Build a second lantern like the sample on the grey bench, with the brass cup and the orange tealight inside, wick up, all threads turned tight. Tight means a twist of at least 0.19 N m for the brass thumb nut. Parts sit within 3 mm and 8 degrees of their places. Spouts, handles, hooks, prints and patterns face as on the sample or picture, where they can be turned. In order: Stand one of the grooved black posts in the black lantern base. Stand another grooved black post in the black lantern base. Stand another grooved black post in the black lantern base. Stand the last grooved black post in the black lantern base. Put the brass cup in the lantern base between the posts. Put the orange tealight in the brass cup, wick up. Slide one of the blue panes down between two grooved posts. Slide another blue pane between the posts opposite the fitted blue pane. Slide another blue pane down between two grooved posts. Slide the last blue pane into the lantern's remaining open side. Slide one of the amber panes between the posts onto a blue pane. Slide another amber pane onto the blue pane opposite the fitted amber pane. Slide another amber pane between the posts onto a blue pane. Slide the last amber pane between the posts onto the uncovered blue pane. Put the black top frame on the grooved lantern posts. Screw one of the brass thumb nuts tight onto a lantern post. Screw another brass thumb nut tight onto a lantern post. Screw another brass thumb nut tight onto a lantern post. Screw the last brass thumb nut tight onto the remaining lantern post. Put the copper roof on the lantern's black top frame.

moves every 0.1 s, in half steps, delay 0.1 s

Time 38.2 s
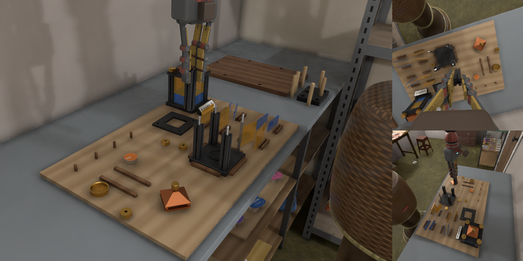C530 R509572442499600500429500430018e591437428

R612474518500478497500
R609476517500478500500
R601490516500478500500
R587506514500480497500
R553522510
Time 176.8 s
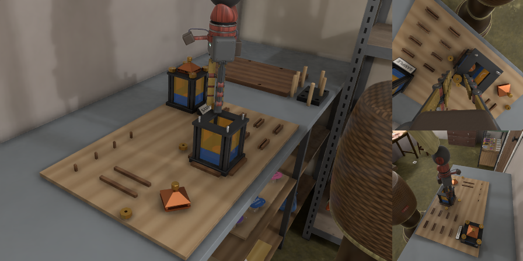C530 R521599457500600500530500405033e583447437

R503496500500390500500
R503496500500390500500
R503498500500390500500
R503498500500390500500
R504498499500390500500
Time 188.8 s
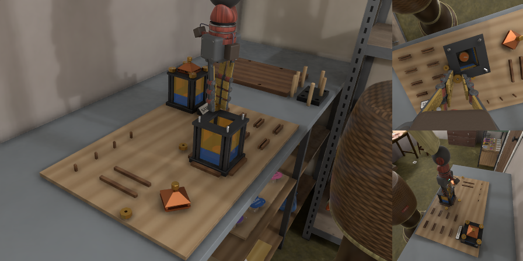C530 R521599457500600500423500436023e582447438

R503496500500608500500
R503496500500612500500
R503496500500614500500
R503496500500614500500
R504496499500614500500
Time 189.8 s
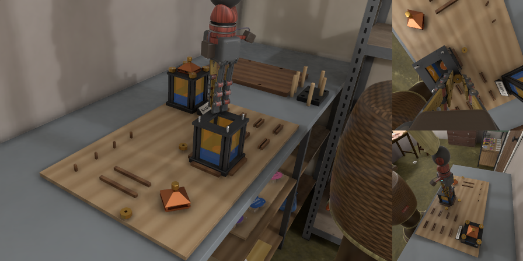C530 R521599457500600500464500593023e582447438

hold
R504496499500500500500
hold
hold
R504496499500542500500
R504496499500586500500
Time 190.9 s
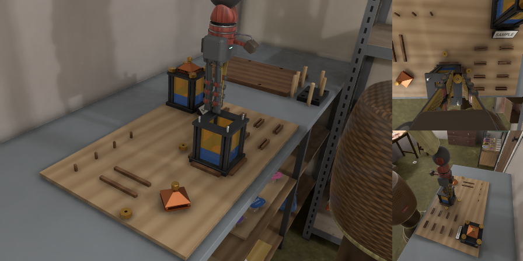C530 R521599458500600500568500573023e582447438

R504496499500612500500
R503496498500612500500
R503496498500604500500
R503496498500566500500
R503496498500528500500
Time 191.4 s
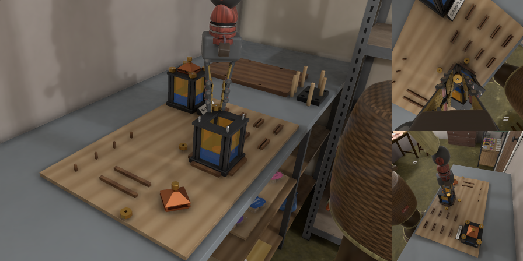C530 R521599458500600501600500495023e582447437

hold
hold
R503496498500540500500
R503496498500584500500
R503496498500606500500
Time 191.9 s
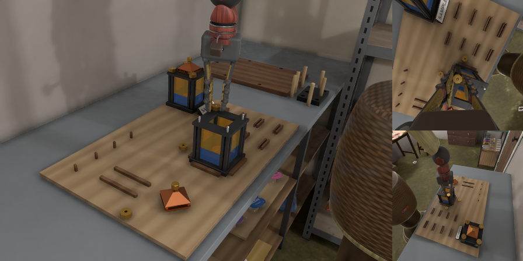C530 R521599458500600501594500465023e582447437

R503496498500608500500
R503496498500610500500
R503496498498610501500
R503496498498610501500
R502496499500602500510
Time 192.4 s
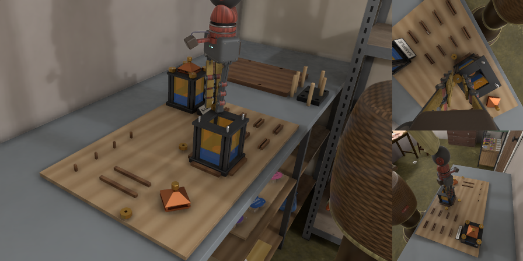C530 R521599457500600500525500403023e582447437

R502496499500570500500
R502496499500532500500
hold
hold
hold
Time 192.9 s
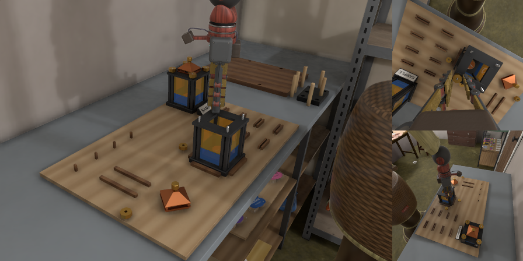C530 R521599457501600501493501400033e582447437

hold
hold
hold
R504496499500456500500
R504496499500410500500
R503496500498384501500
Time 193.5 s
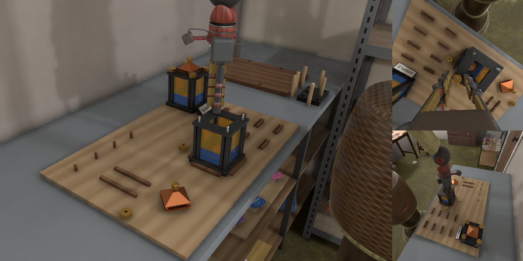C530 R521599457501600501523500403033e582447437

R503496500498382501500
R503496500500382500500
R503498500500382500500
R503498500500382500500
R503496500500384500500
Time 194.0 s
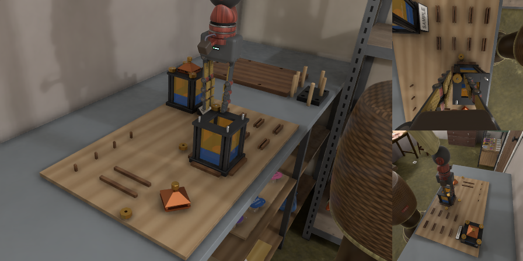C530 R521599457500600500595500470033e582447438

R503496500500384500500
R503496500500382500500
R503496500500382500500
R503496500500384500500
R503496500500384500500
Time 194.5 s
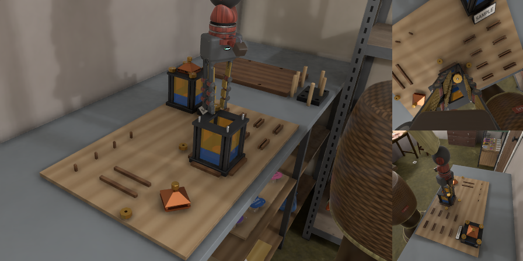C530 R521599457500600501575499567033e582447437

R503498500500382500500
R503498500500382500500
R503498500500382500500
R503496500500384500500
R504496499500384500500
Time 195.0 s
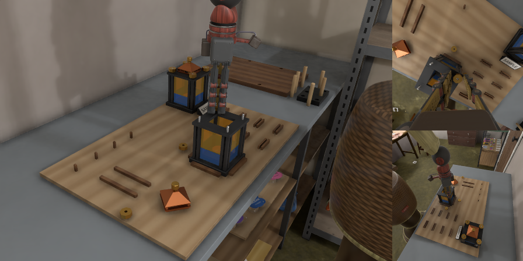C530 R521599457500600501481499598033e582447437

R503496500500382500500
R503496500500382500500
R503496500500382500500
R502496499500384500500
R502496499500384500500
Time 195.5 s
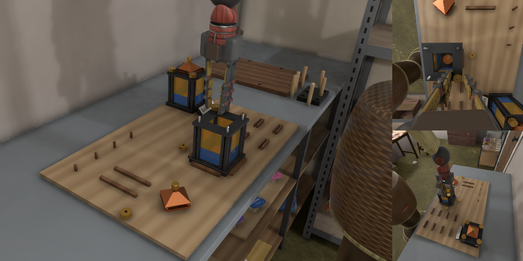C530 R521599457500600500406500533033e582447437

R503496500500382500500
R504498499500382500500
R504498499500388500500
R503496500500420500500
R503496500500454500500
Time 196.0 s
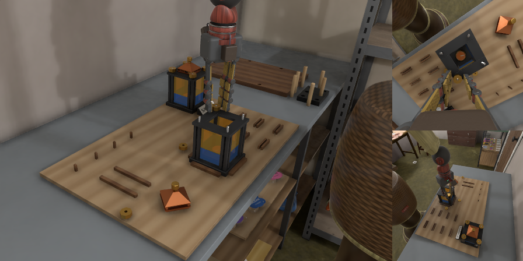C530 R521599457500600501418501443033e582447437

R503496500500482500500
hold
hold
R503496500498500501483
hold
hold
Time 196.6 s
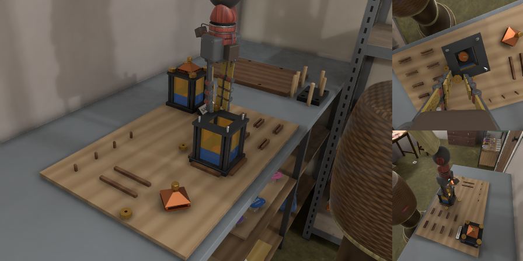C530 R521599457500600500423500436033e582447438

hold
hold
hold
hold
hold
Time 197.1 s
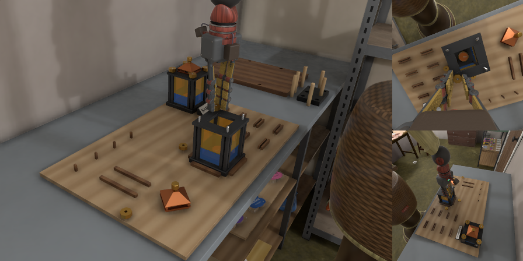C530 R521599457500600500423500437023e582447438

hold
hold
R503498500500508500500
R503498500500544500500
R503498500500586500500
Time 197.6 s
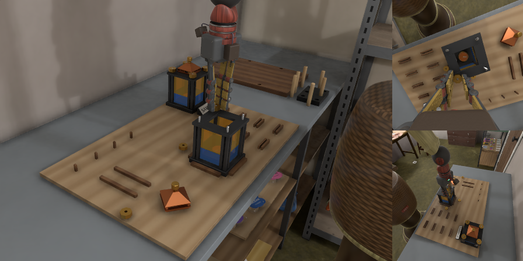C530 R521599457500600500420500440023e582447438

R503498500500608500500
R503498500500612500500
R503498500502614499500
R503498500502614499500
R504498499500614500490
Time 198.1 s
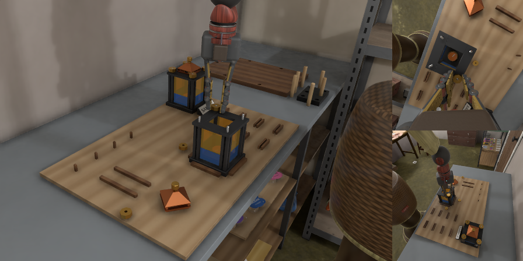C530 R521599457500600500405500530023e582447437

R504498499500614500500
R503496498500614500500
R502496499500608500500
R502496499498572501500
hold
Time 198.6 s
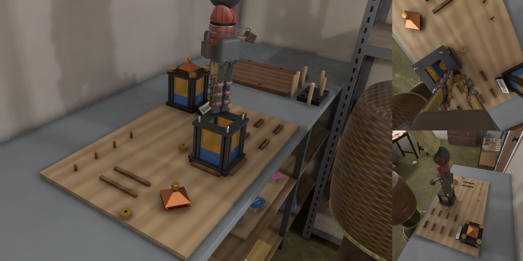C530 R521599458501600501468500595023e582447437

hold
hold
hold
hold
R502496499500538500500
R502496499500568500500
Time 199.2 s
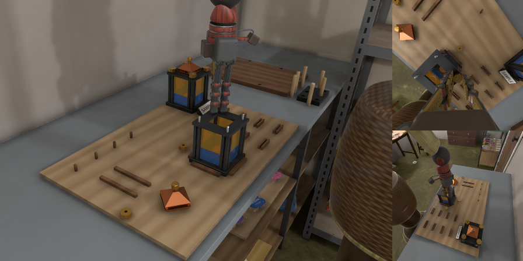C530 R521599458500600500481500598023e582447438

R504496499500556500500
hold
R503496498
hold
R503496498500500500512
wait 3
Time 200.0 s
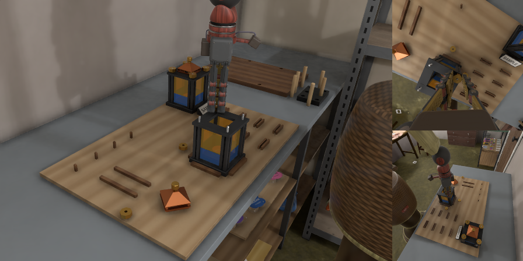C530 R521599458501600501505499600023e582447437

hold
hold
hold
hold
R503496500498492501500
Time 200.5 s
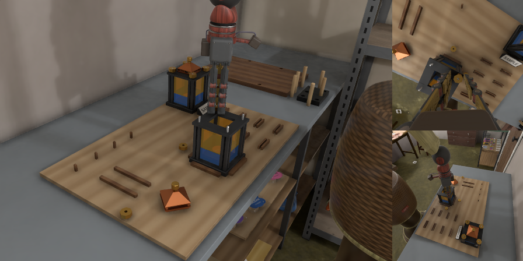C530 R521599457501600501505499600035e582447437

R503496500498454501500
R503494500500412500500
R503492500500388500500
R502492499500382500500
R503492500500382500500
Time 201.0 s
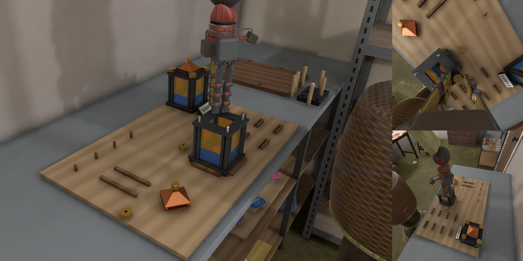C530 R521599457500600500447500585035e582447437

R503492500500382500500
R503492500500384500500
R504490499498390501500
R504476499498422501500
R503458500500458500500
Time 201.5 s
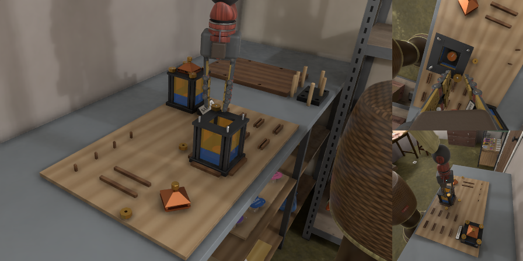C530 R521597457500600500400500501035e584445437

R500436500501474502500
R499426498500470500500
R492430499500466500500
R484448499500464500503
R472474496500462500503
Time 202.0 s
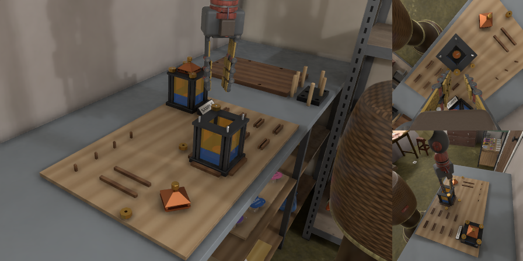C530 R520582457500600501404500473035e591439434

R462500496500462500503
R452534494499462498503
R448558495500462500503
R450578493500462500500
R455588494500466503500
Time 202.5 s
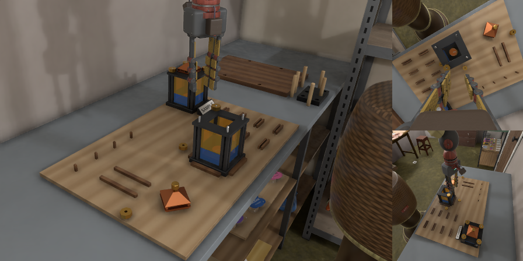C530 R508589456501600500419501442038e578448436

R468596494500478503500
R479600496500490503500
R489598499
R497592500
R503572500
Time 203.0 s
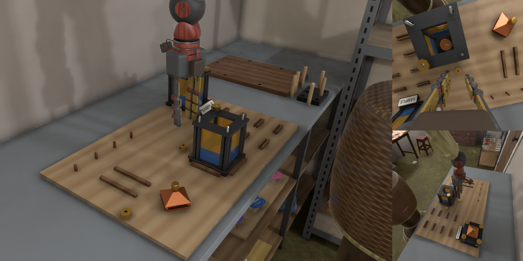C530 R500614455501600500428501431038e563464439

R503546500
R503520500
R504504499501500502500
hold
R503496500
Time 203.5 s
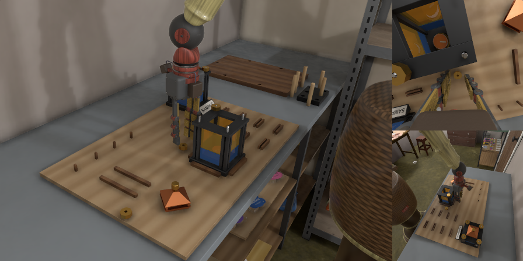C530 R500623455500600500428500431038e560468439

R503500500
R503510500500494500500
R502518499500490500500
R504526499
R503526500
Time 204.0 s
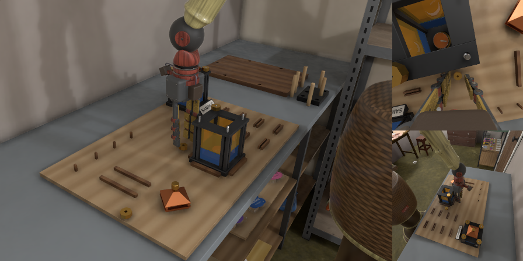C530 R500626455500600500431501428038e558471440

R503516500
hold
hold
R504496499500500500478
hold
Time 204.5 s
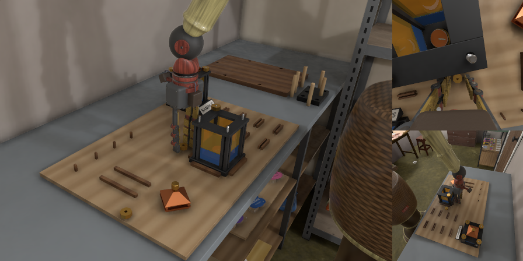C530 R500629455500600500431501428038e557473440

hold
hold
hold
hold
hold
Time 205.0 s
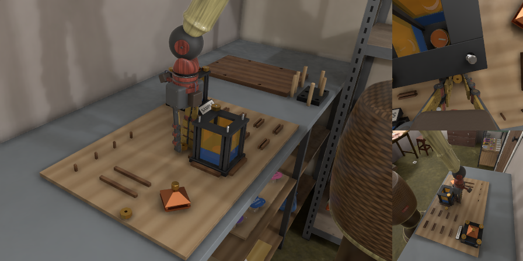C530 R500629455501600500431501428023e557473440

hold
hold
R503496500500500500490
R503492500
R503476500498496501500
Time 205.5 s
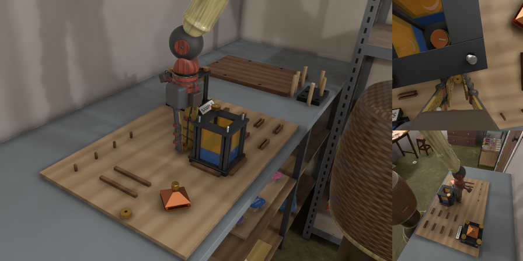C530 R500629455501600500431501428023e557473440

R503454500498492501500
R503426498500488500500
R506404495500482500500
R509390488500478500500
R515388481500476500500
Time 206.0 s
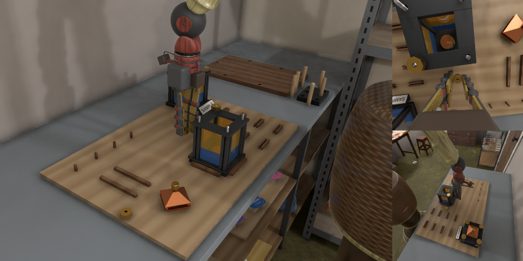C530 R501611454499600500440500420023e566460437

R524392466499476498500
R533402454499476498500
R540422447500476497500
R540446447500476497500
R526484465499482498500
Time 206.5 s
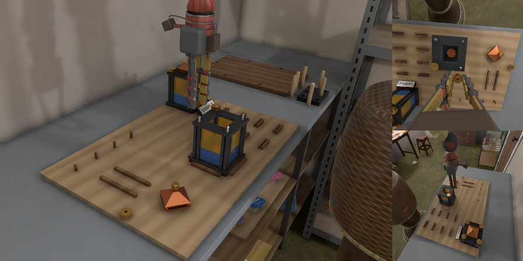C530 R509589443500600501458501409023e581445429

R512516486499490498500
R504522499499496498500
R503508500
R504496499
hold
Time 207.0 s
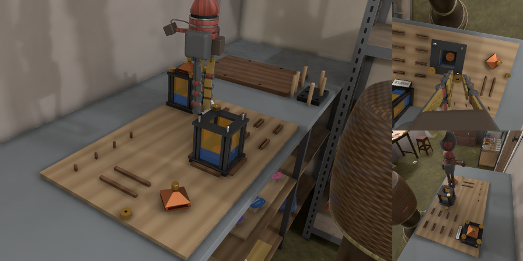C530 R510592441501600500463501407023e580446429

hold
hold
R501502502
R501508502
R503512500
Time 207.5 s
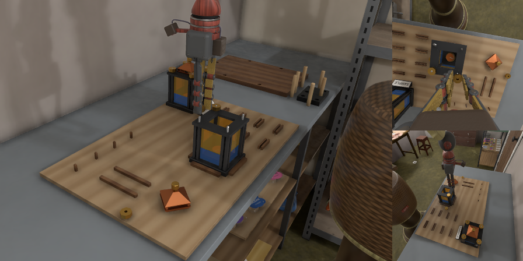C530 R510593441501600500463501407023e579446429

R503510500498502501500
R504506499498516501500
R503504500500530500500
R503502500501540502500
R503500500501542502500
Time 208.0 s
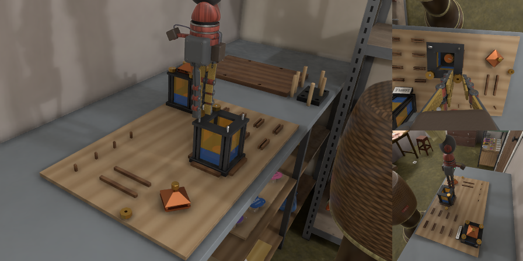C530 R510596441500600500447500415023e578448429

R504500499500542500500
R503500500500540500500
R503504500500540500500
R503506500500540500500
R503508500500542500500
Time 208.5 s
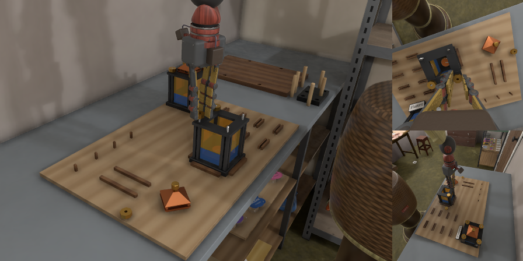C530 R510597441500600500420500440023e577448429

R503506500500538500500
R503502500500524500500
hold
hold
R503500500500544500500
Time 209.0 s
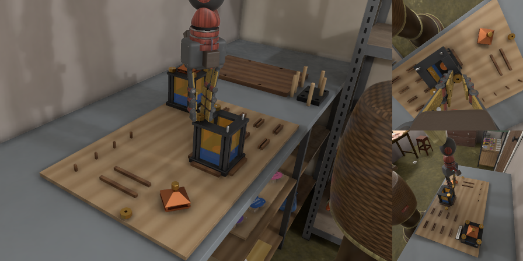C530 R510598441500600500410500456023e577449430

R503500500501586502500
R503500500501608502500
R503500500500610500500
R503500500500610500500
R503500500500610500500
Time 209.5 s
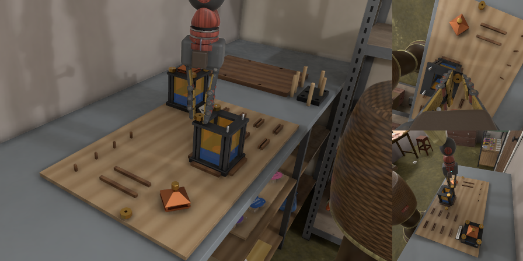C530 R510598441500600500408500540023e577449429

R504500502500610500500
R504500502500612500500
R504500502500612500500
R506500501500610500500
R506498501500610500500
